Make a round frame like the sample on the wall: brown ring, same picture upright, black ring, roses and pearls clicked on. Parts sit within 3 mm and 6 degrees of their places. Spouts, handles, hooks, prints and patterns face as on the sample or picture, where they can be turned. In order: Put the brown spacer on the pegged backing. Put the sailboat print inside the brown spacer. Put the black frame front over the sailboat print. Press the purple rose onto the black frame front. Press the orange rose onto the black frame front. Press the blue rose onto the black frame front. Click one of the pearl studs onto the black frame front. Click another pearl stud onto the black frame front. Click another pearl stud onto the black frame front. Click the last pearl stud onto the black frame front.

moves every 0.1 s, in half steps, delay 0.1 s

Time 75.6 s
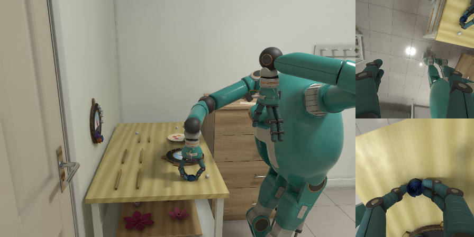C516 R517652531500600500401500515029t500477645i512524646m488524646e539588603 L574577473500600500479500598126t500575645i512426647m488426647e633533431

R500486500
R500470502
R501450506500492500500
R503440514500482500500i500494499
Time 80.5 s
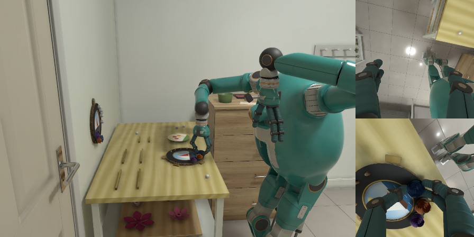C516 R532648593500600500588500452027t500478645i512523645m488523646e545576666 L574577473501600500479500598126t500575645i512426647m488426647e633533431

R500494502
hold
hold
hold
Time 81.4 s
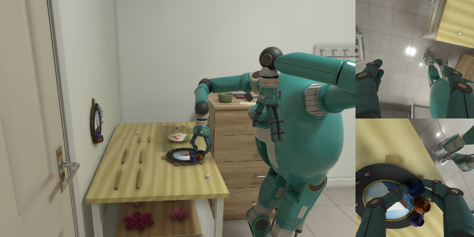C516 R532648593500600500588500452030t500476645i512523646m488523646e544574666 L574577473500600500479500598126t500575645i512426647m488426647e633533431

Rt500499500
R500500500
R500490500i500499500m500500499
R500476500i500499500m500499500
R501458496
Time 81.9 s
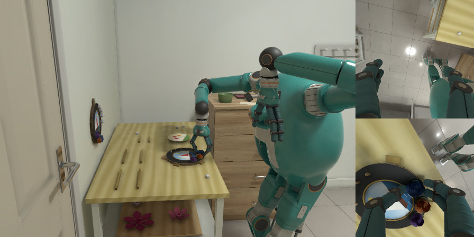C516 R532647593500600500588500452034t500475645i512526646m488526646e544574666 L574577473500600500479500598126t500575645i512426647m488426647e633533431

R502446485t500498500m500500501
R501452456i500501500m500501500
R503470425m500501500
R504490404i500501501
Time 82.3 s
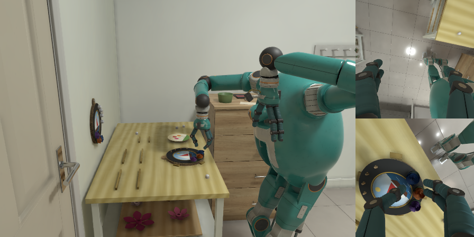C516 R532637589500600500588500452035t500473645i512525646m488526647e542570663 L574577473500600500479500598126t500575645i512426647m488426647e633533431

R503504392
R505514389
R505516389
R505516389
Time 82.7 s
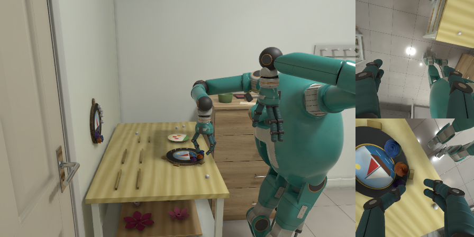C516 R533637567500600500588500452036t500473645i512526647m488526646e534574642 L574577473500600500479500598126t500575645i512426647m488426647e633533431

R505516391
R503514406
R503512425e505500424
R503508446
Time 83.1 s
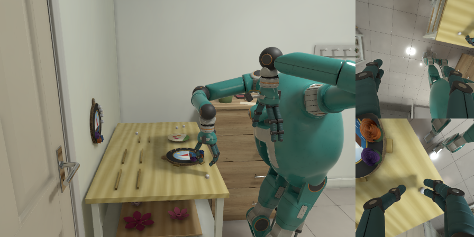C516 R534641544500600500588500452036t500473645i512526647m488526646e533578619 L574577473500600500479500598126t500575645i512426647m488426647e633533431

R501504465
R500504485
R499500496
hold
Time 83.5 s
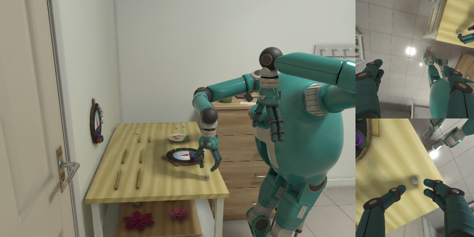C516 R535642536500600500588500452036t500473645i512526647m488526646e534578611 L574577473500600500479500598126t500575645i512426647m488426647e633533431

hold
hold
R498514500t500505500i500494500m500495500
R496528501
R498538499t500505500
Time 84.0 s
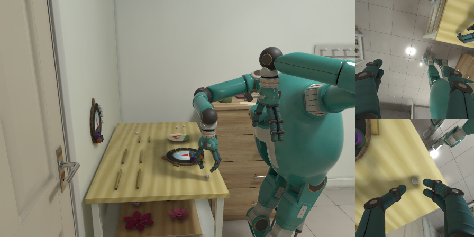C516 R535644536500600500588500452032t500475645i512524647m488524646e534578611 L574577473500600500479500598126t500575645i512426647m488426647e633533431

R498538499i500498499
R498534500t500507498i500494498m500495499
R500526500t500502500i500498500m500499500
R500514500t500499500i500501500
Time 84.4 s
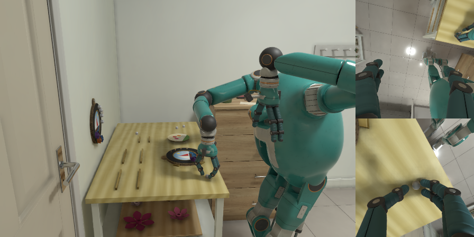C516 R534651536500600500588500452021t500481645i512518646m488520646e535582610 L574577473500600500479500598126t500575645i512426647m488426647e633533431

Ri500502501
R500500500
hold
Rt500503500i500497500m500497500
Rt500504500i500496500m500496500
Rt500504500i500495500m500496500
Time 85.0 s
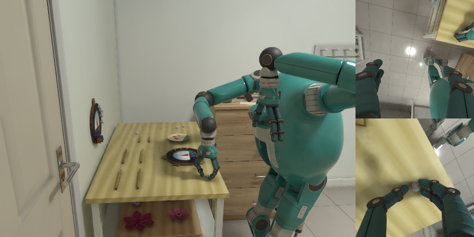C516 R534652536500600500588500452023t500479645i512519646m488520646e536583610 L574577473500600500479500598126t500575645i512426647m488426647e633533431

Rt500504500i500496500m500496500
Rt500504500i500496500m500496500
Rt500504500i500495500m500496500
Rt500504500m500496500
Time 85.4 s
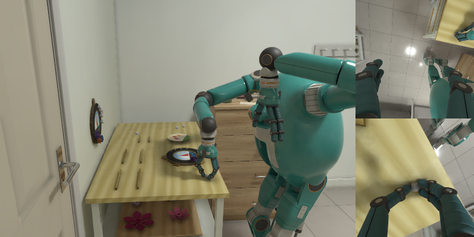C516 R534652536500600500588500452013t500484645i512514646m488515646e536583610 L574577473500600500479500598126t500575645i512426647m488426647e633533431

Rt500499500i500501500m500496500
Ri500501500m500496500
Rm500495500
Rt500503499i500498499m500500499
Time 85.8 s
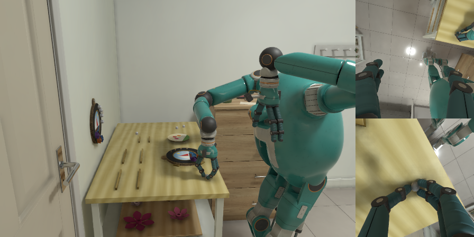C516 R534652536500600500588500452011t500484646i512514647m488511647e536583610 L574577473500600500479500598126t500575645i512426647m488426647e633533431

Rt500508497i500495498m500498498
Rt500511496i500492497m500495497
Rt500508497i500494498m500495498
Rt500506498
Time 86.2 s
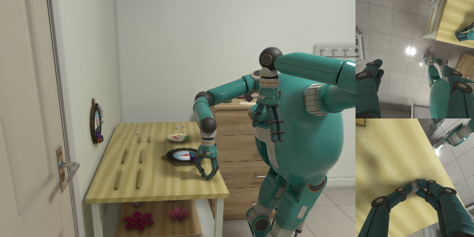C516 R534652536500600500588500452008t500486645i512513646m488510646e536583610 L574577473500600500479500598126t500575645i512426647m488426647e633533431

Ri500493498
hold
Rt500507498
hold
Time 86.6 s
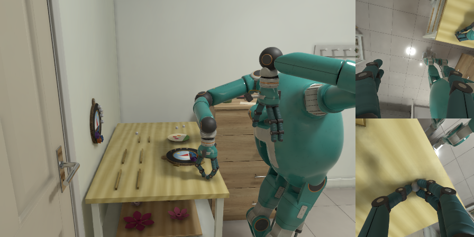C516 R534652536500600500588500452008t500486645i512513646m488510646e536583610 L574577473500600500479500598126t500575645i512426647m488426647e633533431

R500498500t500508497
R500488500m500495498
R500474500i500493497
R497456503i500492497
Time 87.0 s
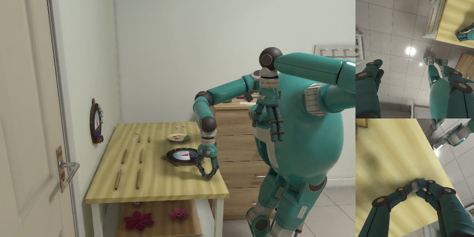C516 R534650536500600500588500452008t500487645i512513646m488510646e536583610 L574577473500600500479500598126t500575645i512426647m488426647e633533431

R493444512m500494498
R478446535t500509496
R464458559
R450474579
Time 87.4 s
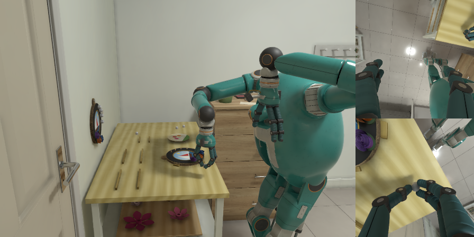C516 R531640541500600500588500452007t500487645i512513646m488510646e534577614 L574577473500600500479500598126t500575645i512426647m488426647e633533431

R443488591500502500500
R441496598i500491497
R439500598
R439500598e510482578
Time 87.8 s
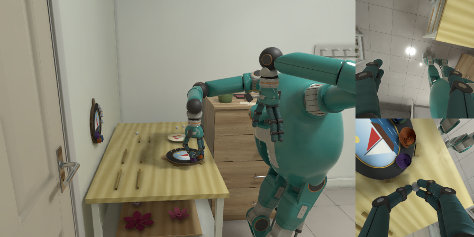C516 R519637560500600499588500452007t500487645i512513646m488510646e533574632 L574577473500600500479500598126t500575645i512426647m488426647e633533431

R437500601502502500500
R437500599
R439502598
R441502594
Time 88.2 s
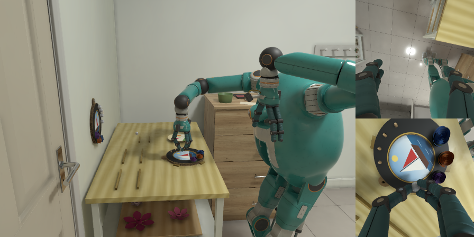C516 R505637582500600500587500451007t500487645i512513646m488510646e536571648 L574577473500600500479500598126t500575645i512426647m488426647e633533431

R446506586
R454520572500502500500
R465528557
R479530532
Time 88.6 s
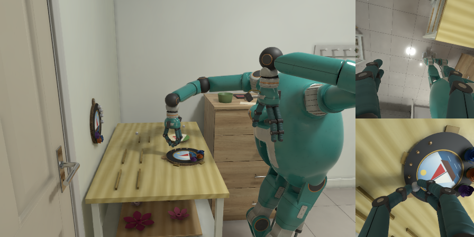C516 R494640599501600500587500450007t500487645i512513646m488510646e539571657 L574577473500600500479500598126t500575645i512426647m488426647e633533431

R490526511
R500518500
hold
R500500500
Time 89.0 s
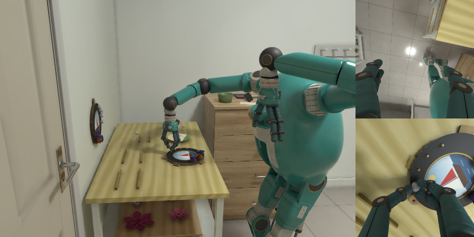C516 R492645602500600500587500450007t500487645i512513646m488510646e540573658 L574577473500600500479500598126t500575645i512426647m488426647e633533431

hold
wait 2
R501506498
R501514498
R500518500
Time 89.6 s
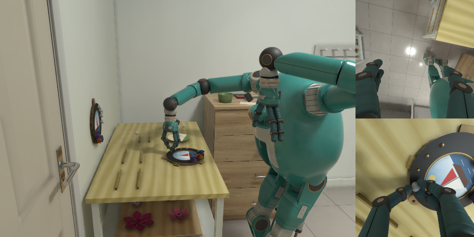C516 R492646602500600500587500450007t500487645i512513646m488510646e540573658 L574577473500600500479500598126t500575645i512426647m488426647e633533431

R500514500
R500508500
hold
hold
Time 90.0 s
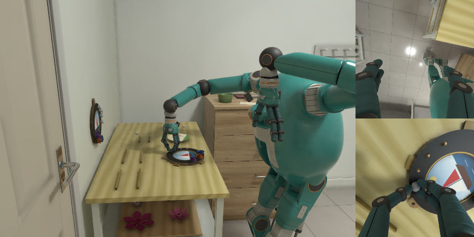C516 R492648602500600500587500450007t500487645i512513647m488510646e540575658 L574577473500600500479500598126t500575645i512426647m488426647e633533431

hold
R500502500
R500504500
R500508500
R500512500
R500518500
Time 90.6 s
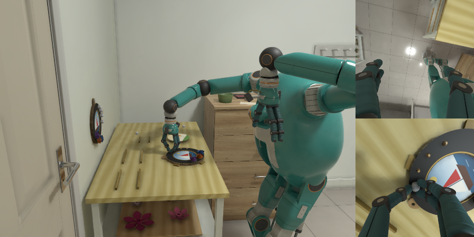C516 R492649602500600500587500450007t500487645i512513647m488510646e540575658 L574577473500600500479500598126t500575645i512426647m488426647e633533431

R500526502t500508497i500490496e500506498
R500532502
R500538502t500510496i500493498m500494498
hold
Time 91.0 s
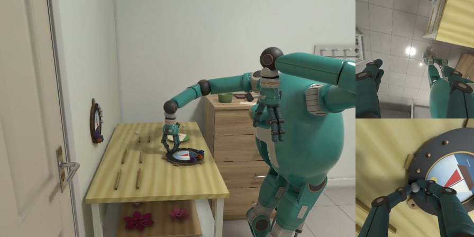C516 R492649602500600500587500450007t500486645i512512645m488508645e540575657 L574577473500600500479500598126t500575645i512426647m488426647e633533431

hold
hold
hold
R499524504
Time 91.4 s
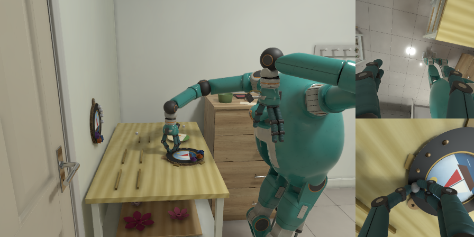C516 R492650601500600500587500450006t500486644i512512644m488508644e540575657 L574577473501600500479500598126t500575645i512426647m488426647e633533431

R499514504
R500502502
R500494502
R500492502
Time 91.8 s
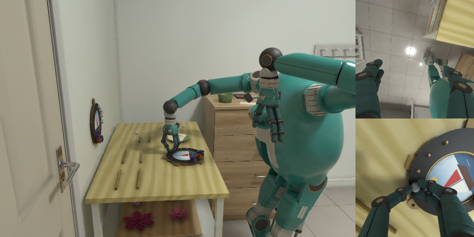C516 R492649602500600500587500450007t500487644i512513646m488509645e540575658 L573577473501600500479500598126t500575645i512426647m488426647e633533431

hold
Rt500507498m500494498
hold
hold
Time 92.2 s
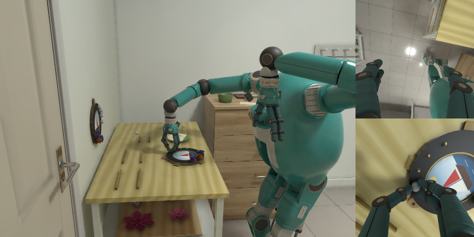C516 R492648602500600500587500450007t500487645i512513646m488509646e540574658 L574577473500600500479500598126t500575645i512426647m488426647e633533431

hold
hold
hold
R500504500
hold
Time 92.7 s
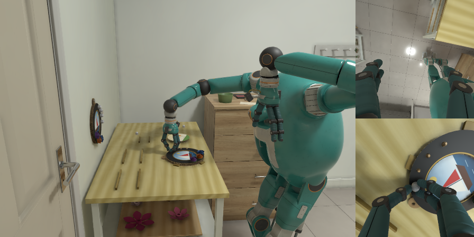C516 R492648602500600500587500450007t500486645i512513646m488508646e540574658 L574577473500600500479500598126t500575645i512426647m488426647e633533431

hold
hold
R500500500
R500496500
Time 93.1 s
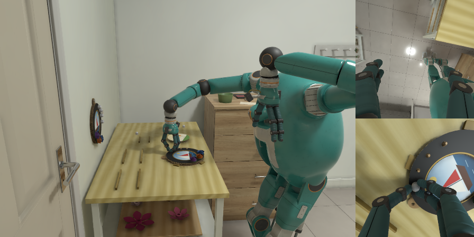C516 R492648602500600500587500450007t500487645i512513646m488509646e540574658 L574577473500600500479500598126t500575645i512426647m488426647e633533431

hold
hold
hold
R500508500t500506498i500494498m500497499
R500512500t500502499i500498499m500499499
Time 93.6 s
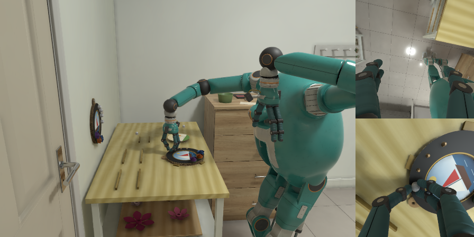C516 R492648602500600500587500450007t500486645i512513646m488508646e540574658 L574577473500600500479500598126t500575645i512426647m488426647e633533431

Rt500499500i500501500m500501500
R500504500t500498500i500502500m500502500
Rt500497500i500503500m500503500
Rt500495500i500504500m500504500
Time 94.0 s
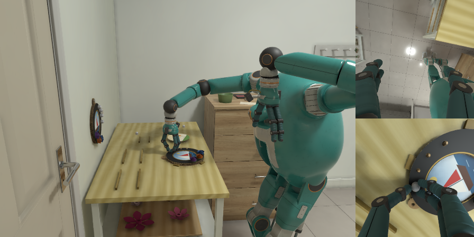C516 R492649602500600500587500450010t500485645i512514646m488510646e540575658 L574577473500600500479500598126t500575645i512426647m488426647e633533431

R500496500t500495500i500507500m500510500
R500488500i500507501
R500482500i500504501m500506501
R500484500t500499500i500500501
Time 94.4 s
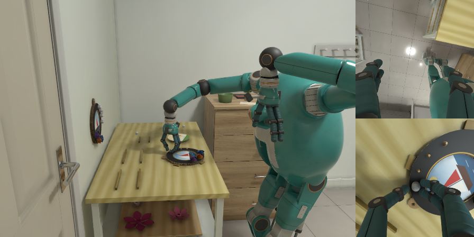C516 R492648602500600500587500450022t500480645i512520646m488518646e540574658 L574577473500600500479500598126t500575645i512426647m488426647e633533431

Ri500499500
R500498500
hold
Ri500499500
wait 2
Rt500505500i500495500m500495500
Ri500495500
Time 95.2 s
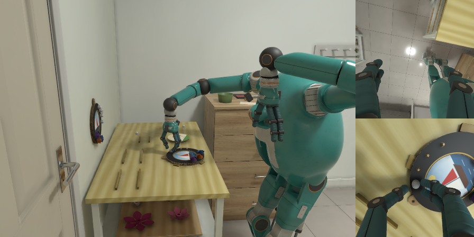C516 R492646602500600500587500450024t500479645i512520647m488520647e540573658 L574577473500600500479500598126t500575645i512426647m488426647e633533431

Rt500505500i500494500m500495500
Rt500505500i500494500m500495500
Rt500505500i500494500m500495500
Rt500505500i500494500m500494500
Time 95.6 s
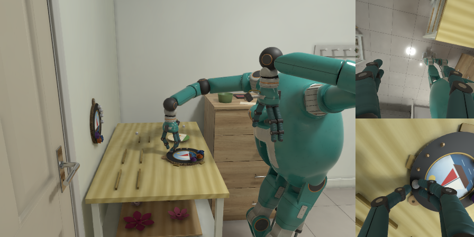C516 R492646602500600500587500450012t500485645i512514647m488515647e540573658 L574577473500600500479500598126t500575645i512426647m488426647e633533431

Rt500505500i500494500m500494500
Rt500505500i500499500m500494500
R500500500t500505500i500500499m500494500
Rt500502499i500495498m500498499
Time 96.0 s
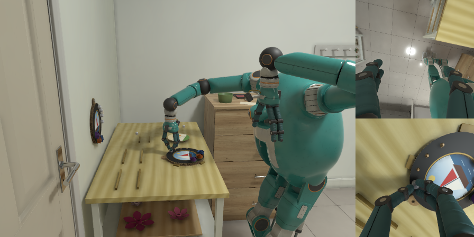C516 R492646602500600500587500450001t500491646i512510648m488508647e540573658 L574577473500600500479500598126t500575645i512426647m488426647e633533431

Rt500505497i500492497m500496497
Rt500506496i500491497m500495497
Rm500495497
R498504500
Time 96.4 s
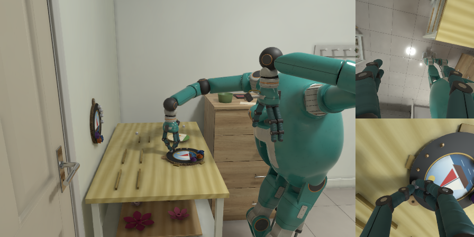C516 R493646602500600500587500450000t500492645i512510647m488507647e540573658 L574577473500600500479500598126t500575645i512426647m488426647e633533431

R498506500t500506497
R498508500t500507497i500490496m500494497
R498512500t500508496m500493497
R500520500i500489495
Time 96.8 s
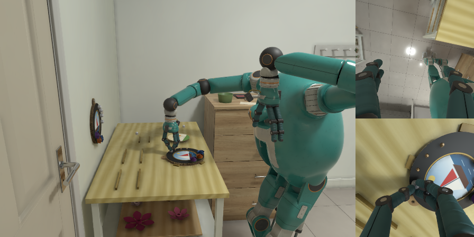C516 R492646602500600500587500450000t500493644i512510647m488507646e540574658 L574577473500600500479500598126t500575645i512426647m488426647e633533431

R500528500
R500534502
R500536502t500506498i500489496m500496498
Rt500501500i500492498m500499500
